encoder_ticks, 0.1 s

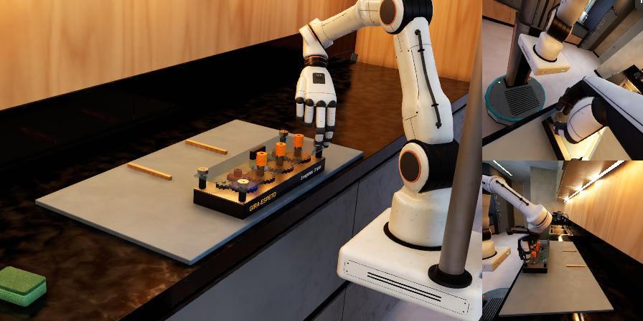R joints 33 22 93 -29 124 158, 437 -200 114, 0 0 -100, -55 83 0, 27, tips 21 42 176, 34 91 178, 9 91 178, -14 58 83, -31 57 75. Torso joints 526. Base. Camera -362 1471 736, 50 -79 -36, -83 -55 5
2419,2295,3104,1716,3462,3851,27,21,42,176,34,91,178,9,91,178,-14,58,83,-31,57,75,526,0,0,2048

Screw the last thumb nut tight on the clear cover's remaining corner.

2372,2315,3082,1595,3523,3689,28,21,42,176,33,92,178,9,91,178,-14,57,90,-30,56,82,526,0,0,2048
